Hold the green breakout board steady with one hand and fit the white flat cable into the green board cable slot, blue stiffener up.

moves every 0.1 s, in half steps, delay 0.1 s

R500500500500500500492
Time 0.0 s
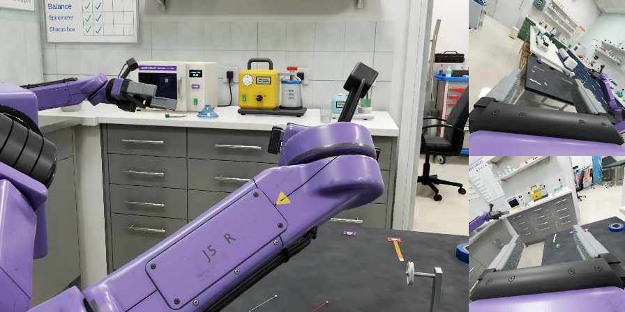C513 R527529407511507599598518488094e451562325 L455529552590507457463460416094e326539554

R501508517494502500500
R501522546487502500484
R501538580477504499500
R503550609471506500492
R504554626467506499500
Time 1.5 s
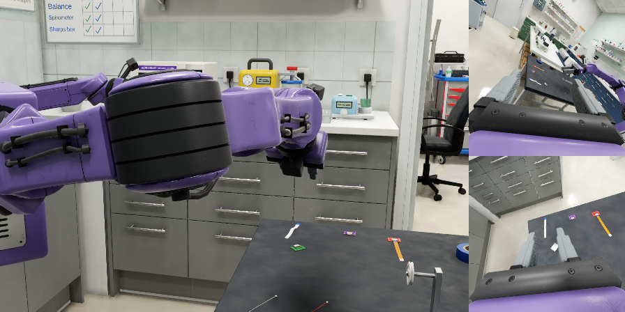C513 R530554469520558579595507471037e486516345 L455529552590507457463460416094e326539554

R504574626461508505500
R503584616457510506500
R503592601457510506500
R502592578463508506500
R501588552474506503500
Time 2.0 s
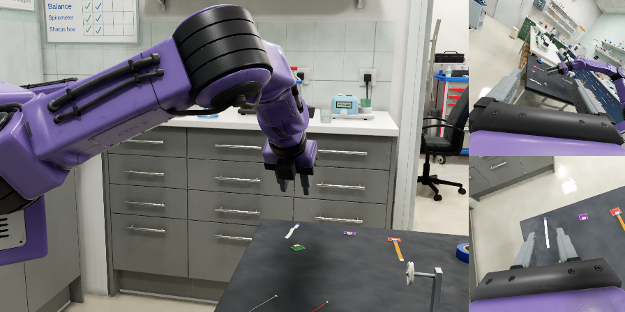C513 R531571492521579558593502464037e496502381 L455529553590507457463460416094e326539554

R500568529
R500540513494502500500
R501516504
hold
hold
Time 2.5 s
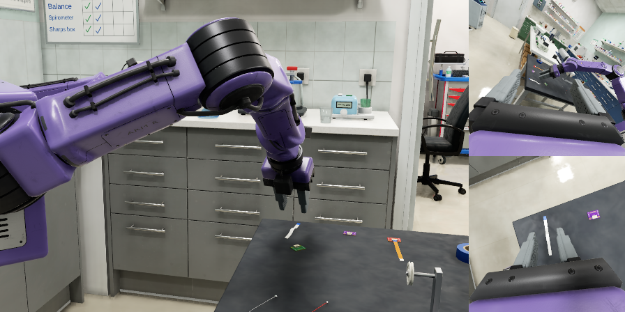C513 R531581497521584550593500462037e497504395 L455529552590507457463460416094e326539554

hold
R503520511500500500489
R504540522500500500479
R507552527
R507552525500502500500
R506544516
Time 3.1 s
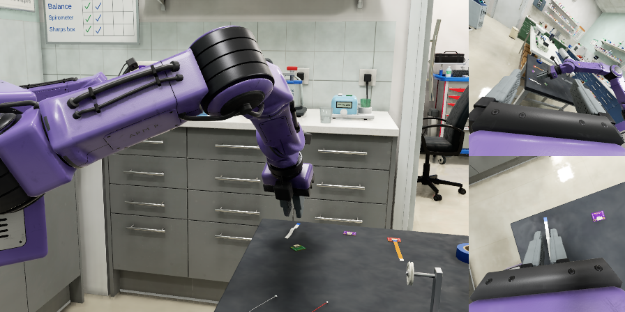C513 R532586500520584550593500462016e498507399 L455529552590507457463460416094e326539554

R502536509
R501528504
R499520502
R500514500
hold
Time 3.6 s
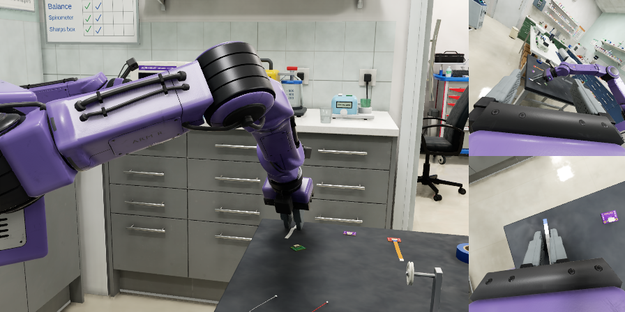C513 R533593502521584550592500461016e498511403 L455529552590507457463460416094e326539554

hold
hold
R500504500
R500500500500500500497
hold
R500500500500500500497
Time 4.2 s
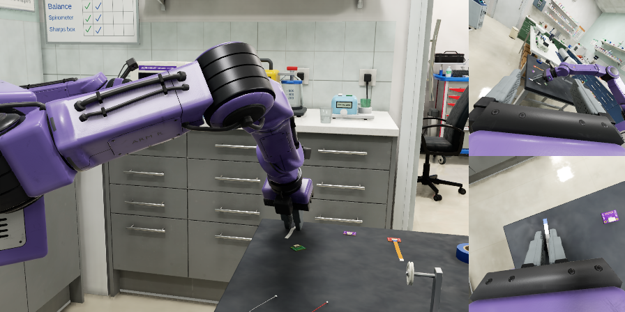C513 R532593502521584550592500461013e498511403 L455529552590507457463460416094e326539554

hold
R501500498500500500497
hold
hold
R500500500
hold
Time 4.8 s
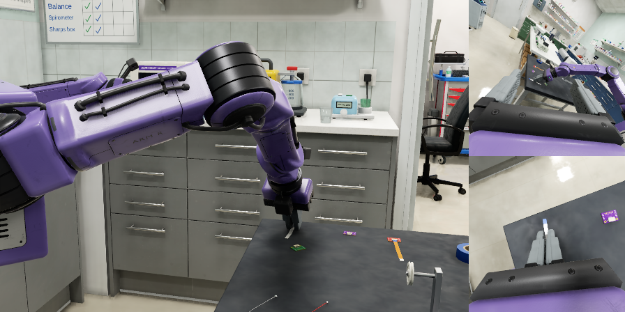C513 R533593502521584550592500461007e498511402 L455529552590507457463460416094e326539554

hold
R500486500500506500500
R499474498500516500500
R499468496502534499500
R498470493502548499500
R496476493503560497500
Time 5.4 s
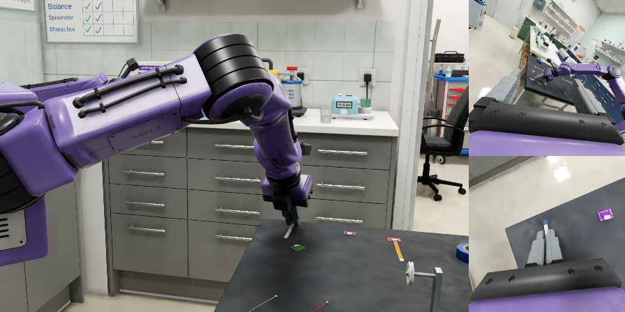C513 R533590502525584549589500455007e497507403 L455529552590507457463460416094e326539554

R497480491503564497500
R495482488504568495500
R494484486504568495500
R492486485504568495500
R490490485504568495500
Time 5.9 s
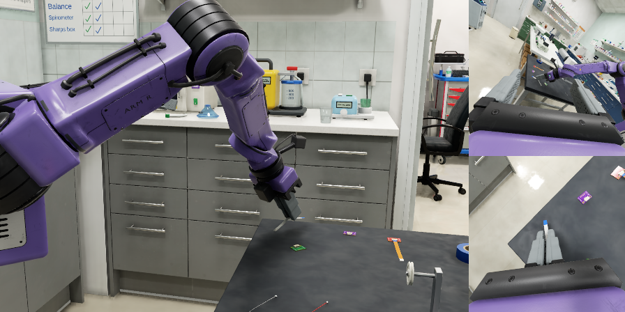C513 R532586500545582535562500421007e489496412 L455529552590507457463460416094e326539554

R488492484501568496500
R488494484501568496500
R489496482501568496500e459498561
R487500481500568494500
R487500481500568494500
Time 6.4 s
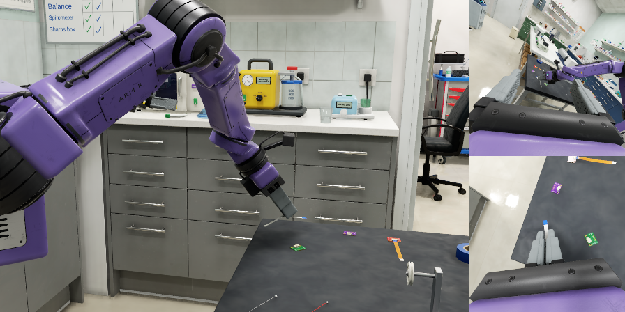C513 R529585497559580512519500402007e481494423 L455529552590507457463460416094e326539554

R485502481499566496500
R485504481499566496500
R485506481499566496500
R487508480497568495500
R487508481497566495500
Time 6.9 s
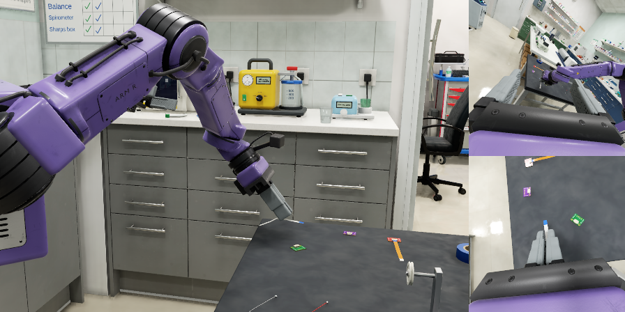C513 R527585493560578483473500404007e475497434 L455529552590507457463460416094e326539554

R487508481497566495500e494558542
R489510482497566497500e502568534
R491510483497566497500e510578530
R491514483497566497500e509584528
R493518481497556497500
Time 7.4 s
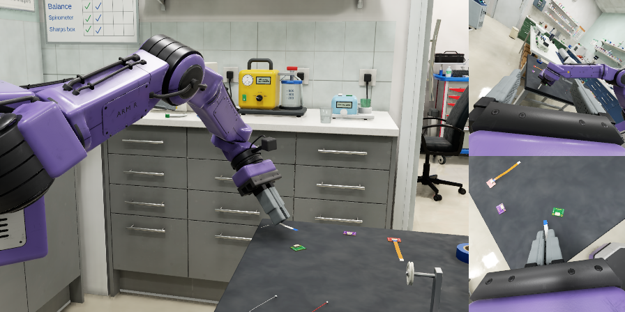C513 R525587489548576456432500427007e473509442 L455529553590507457463460416094e326539554

R496520480497544497500
R498516485498526499500
hold
R501502496500504500500
R501500498
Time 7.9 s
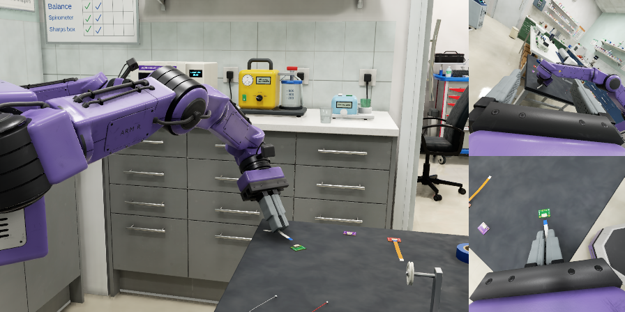C513 R524590486534575443414500449007e474520445 L455529552590507457463460416094e326539554

hold
hold
R504502493500502500500
R506502487
R510504482500504500500
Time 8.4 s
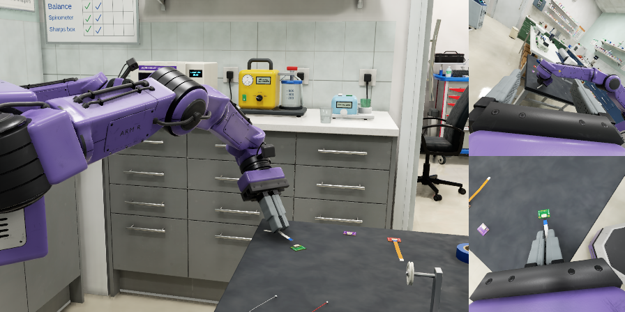C513 R524590486534574442414500449007e474520445 L455529553590507457463460416094e326539554

R510508482
R509510484500504500500
R505512489
hold
R501506498500500500506
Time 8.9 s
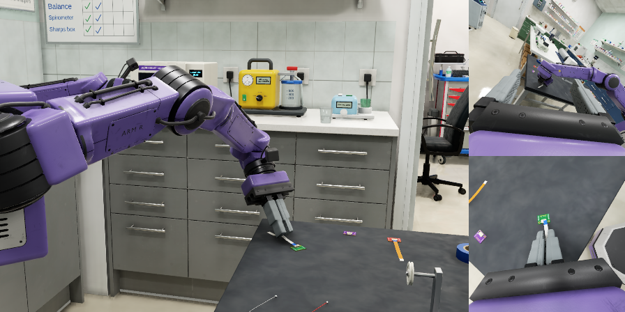C513 R525591483532574442413500451007e476520444 L455529552590507457463460416094e326539554

R501502498
hold
hold
hold
R504488495507500504504 L518516482506506502492
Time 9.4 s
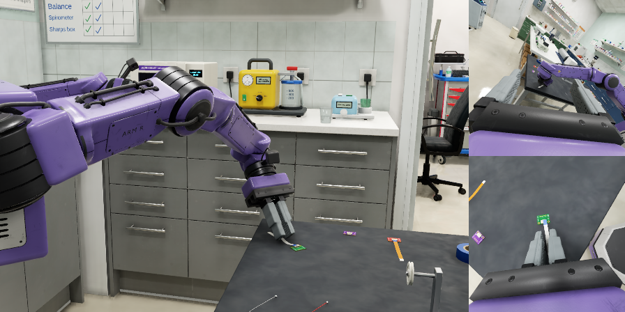C513 R526592482532574442413500451013e476520443 L455529552590507457463460416094e326539554

R507480490516502509509 L540532464510514503500
R511476484529502515500 L565550442515520506492
R514482479536502519504 L582562428519524508500
R516488475539500522500 L590570420521526508492
R516494475541500523504 L591574418521528506500
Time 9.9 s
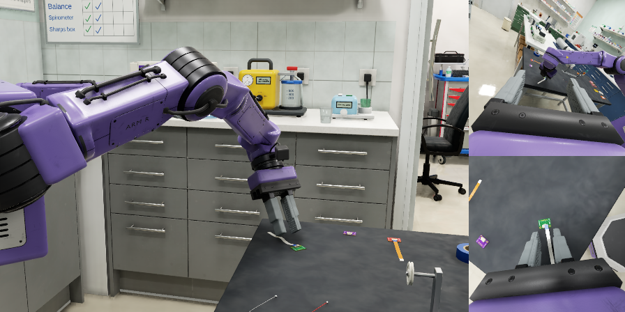C513 R527589480526585453412500452026e482513436 L465537544584514448455465418070e334531559

R516498475543502525500 L593576419522528504492
R516504474543502525504 L595574420522528504500
R516508474543502523500 L595574418522528504492e639478510
R516512474541500523500 L595574418522528502500
R513516477539502522500 L593574417522526502492
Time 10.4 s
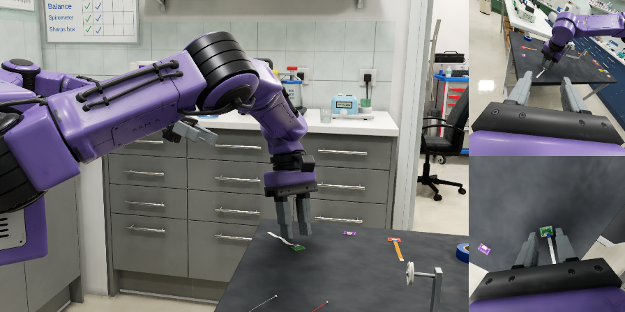C513 R531590475511597480412500453034e493508415 L484552527572526435440475424054e360519564

R512520481536502519500 L591572418523526501500
R509522484527502514500 L591572418523528501492
R507522490 L589572418523528499500
R502522492 L588574415523528499492
R501518498 L586576415524530497500
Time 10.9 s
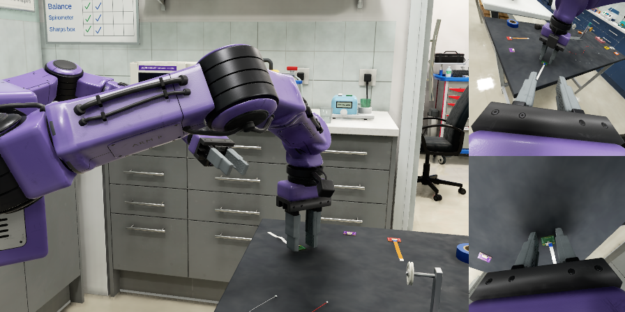C513 R533594471500600500412500453034e499512399 L503567511557537427426486435030e389519559

L582576414526530497492
R500506500500500500492 L578576415526530495500
L568570420522526496492
R501502498500500500492 L556562429516520496500
L544552442
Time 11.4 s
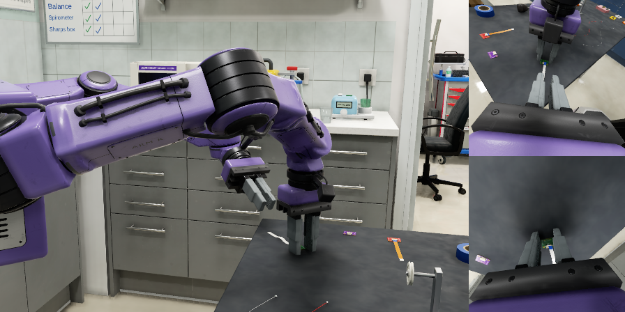C513 R533595471500600500412500453026e499513399 L518582494543548423413498450014e414526545

R501502498500500500492 L533540453
L521526471502500499500
hold
R500502500
hold
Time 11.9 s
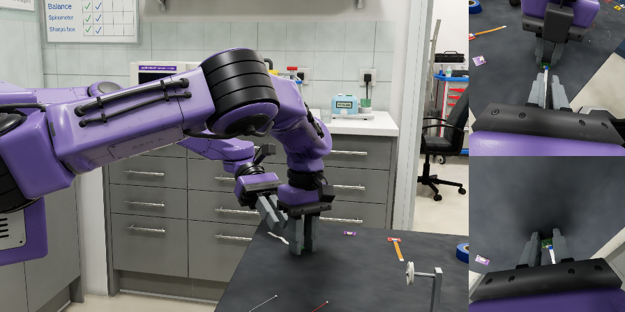C513 R533595471500600500412500453025e499513399 L523588486540550423412500453014e423531536

hold
L505502489
L513504479500498500500
R500502500 L517508470e514512481
L518510468e514514479
L518512466e516514475
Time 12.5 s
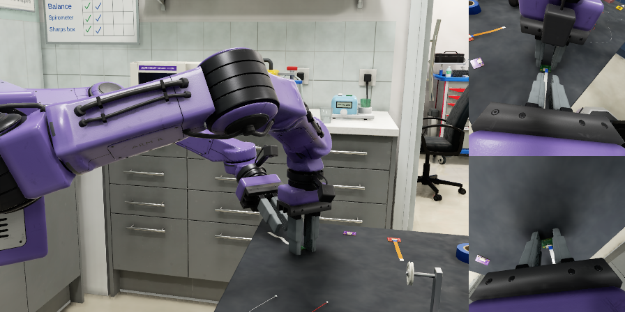C513 R533595471500600500412500453025e499513399 L525589484541550424412500453014e424532534

L517512470500498500500e516512475
L514510473e512512481
L513510479
L508512486500498500500
L505514491
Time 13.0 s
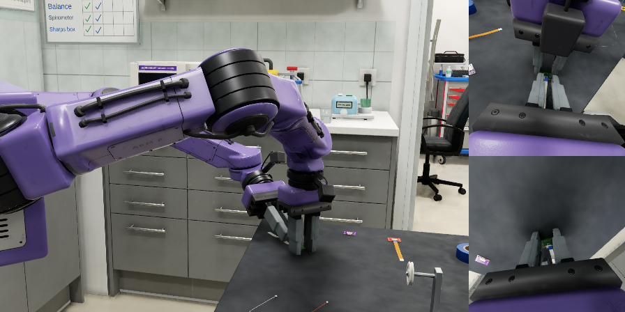C513 R533595471500600500412500453025e499513399 L528591478541550424412500452014e427535530

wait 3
L500504500
L500506500
hold
hold
L500504500
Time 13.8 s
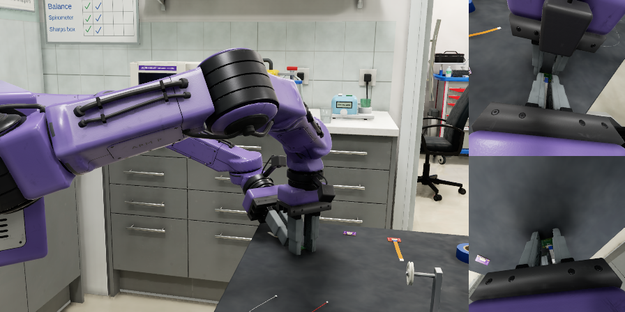C513 R533595471500600500412500453025e499513399 L529592477542549424413500451014e427536529

L500502500502500501497
hold
L500502500502500501497
hold
L501502502500500500497
hold
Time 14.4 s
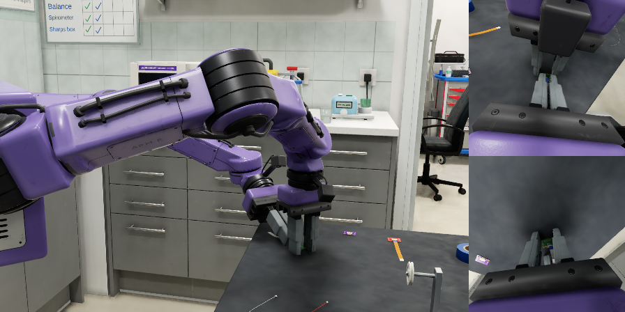C513 R533595471500600500412500453025e499513399 L528592477542550424413500452007e427536529

hold
hold
L501500504
L498500506500500500506
L497498510
L495498511502500501500
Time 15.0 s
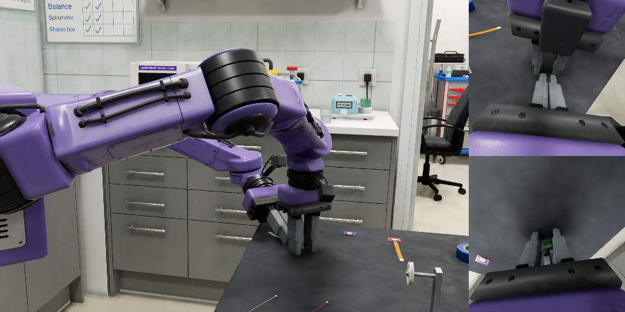C513 R533595471500600500412500453025e499513399 L528592477542550424413500452006e427536529

L497500512509502505500
L500500508520504510500
L503502503525504514500
L505502504529504515500
L503502503521502513500
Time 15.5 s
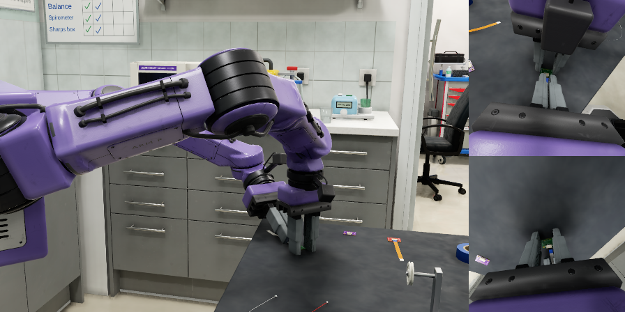C513 R533595471500600500412500453025e499513399 L528592479539557428412500453006e428532527

hold
L500500500
hold
hold
hold
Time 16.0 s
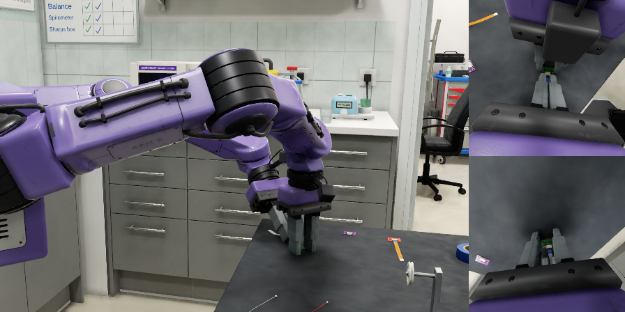C513 R533595471500600500412500453025e499513399 L528592479535566433411500454006e430529523

L501500498
L502500494
L502500492
hold
L504502495
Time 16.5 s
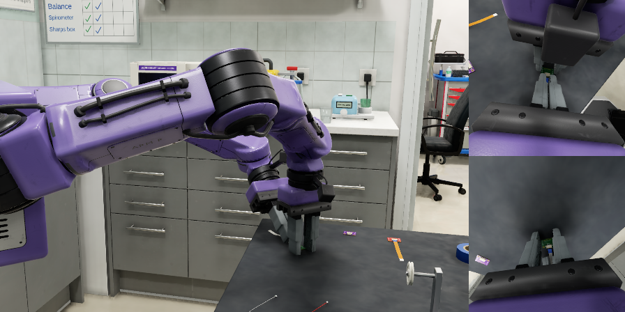C513 R533595471500600500412500453025e499513399 L528592479535566433411500454006e430529523

L504502495
L504500495
L502500494
L502500492
L502500492
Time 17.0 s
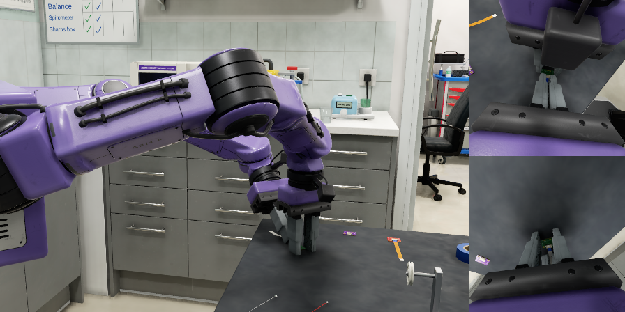C513 R533595471500600500412500453025e499513399 L529592478535566433411500454006e431529522

hold
hold
hold
hold
L502500494
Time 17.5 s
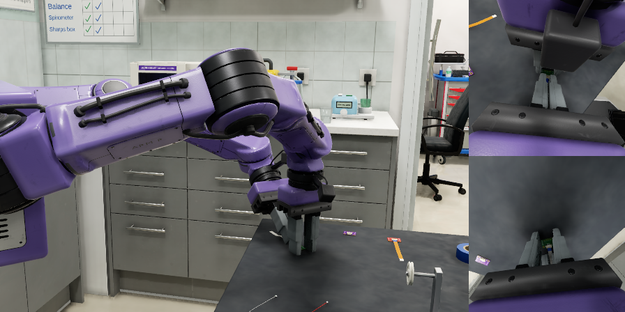C513 R533595471500600500412500453025e499513399 L529592477535566434411500454006e431529522

L502500492
L502500492
L505500491
L505500491
L505500491
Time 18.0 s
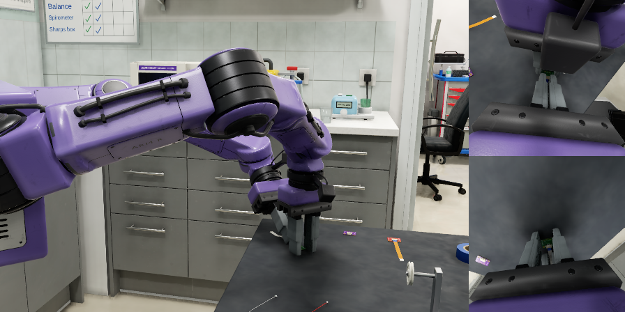C513 R533595471500600500412500453025e499513399 L529592477535566434411500454006e431529521

hold
L502500494
hold
hold
L499502498
L497502503498502499500
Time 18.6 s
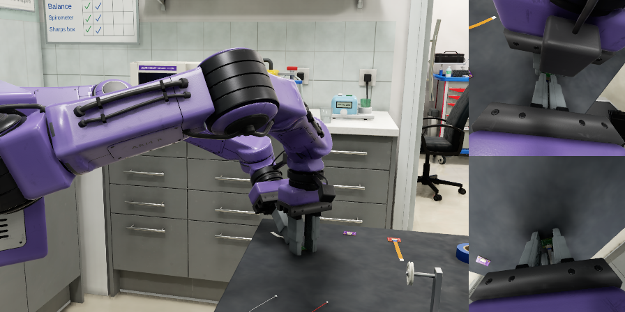C513 R533595471500600500411500454025e499513399 L530592476535566434411500454006e431530521

hold
hold
hold
hold
L499500502500500500514
